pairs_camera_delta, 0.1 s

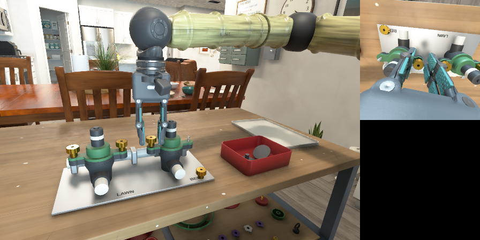R -69 34 489, -4 95 31, -98 2 -18, 31. Camera 1105, 4 -95 -31

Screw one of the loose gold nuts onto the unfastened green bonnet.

position x=+5 y=+1 z=+2 rotation rx=+0.8 ry=-20.9 rz=-6.8 grip=-12
